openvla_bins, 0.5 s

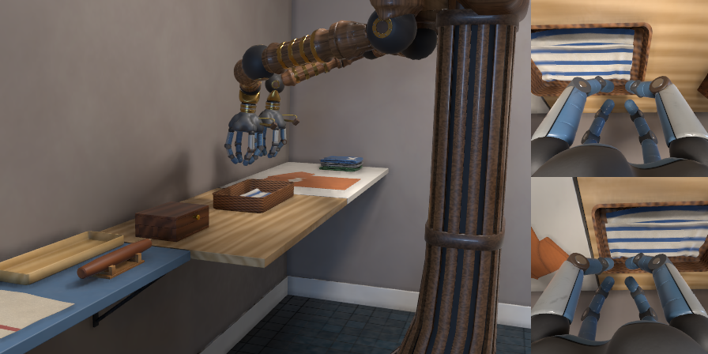R 8 -101 2617, -11 98 19, -91 -2 -40, 37, tips 0 -28 179, 28 0 179, 0 28 179, -28 0 179. L -85 -66 2387, -11 98 19, 39 22 -89, 37, tips 0 28 179, 28 0 179, 0 -28 179, -28 0 179. Base. Camera 494, 1 -99 -16

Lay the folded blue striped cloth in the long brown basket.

128 127 126 128 128 128 48 128 128 128 128 128 128 128 128 128 128 128 128 128 128 126 128 128 128 48 128 128 128 128 128 128 128 128 128 128 128 128 128 128 128
